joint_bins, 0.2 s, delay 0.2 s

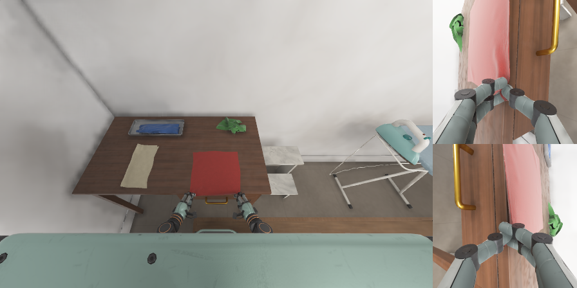R joints -32 -7 85 93 -18 -102, 343 -116 807, 79 31 -53, 56 0 83, 0, tips 0 1 143, 12 0 145, -12 8 146. L joints -33 -5 87 92 -16 -97, 344 137 811, 79 -28 -54, -56 0 -83, 0, tips 0 3 145, 12 -5 147, -12 -5 147. Torso joints 877. Base. Head 0 55. Camera 122 0 1633, 57 0 -82, 0 -100 0

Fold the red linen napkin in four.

126 129 135 113 125 145 0 128 128 128 128 128 128 128 128 128 126 129 135 107 125 151 1 128 128 128 128 128 128 128 128 128 128 128 128 128 128 128
